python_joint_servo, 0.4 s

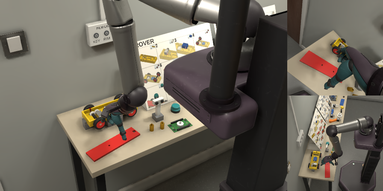R joints -35 81 4 110 24 -49 2, 390 215 78, 1 0 -100, 98 18 1, 95, tips 16 -20 120, 18 112 121, 4 69 111, -13 77 116, -27 92 106. Torso joints 936. Base. Camera -474 590 884, 71 -41 -57, -51 -86 -1
arm.servo_j([-0.608, 1.407, 0.063, 1.924, 0.412, -0.856, 0.036])
arm.gripper.move(0.095)
arm.move_thumb(0.016, -0.020, 0.120)
arm.move_index(0.018, 0.112, 0.121)
arm.move_middle(0.004, 0.069, 0.111)
arm.move_ring(-0.013, 0.077, 0.116)
arm.move_little(-0.027, 0.092, 0.106)
torso.move(0.936)
base.move(0.000, 0.000, 0.000)

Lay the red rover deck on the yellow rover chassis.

arm.gripper.move(0.072)
arm.move_thumb(0.015, -0.013, 0.123)
arm.move_index(0.015, 0.105, 0.124)
arm.move_middle(0.006, 0.044, 0.074)
arm.move_ring(-0.010, 0.039, 0.071)
arm.move_little(-0.022, 0.040, 0.063)
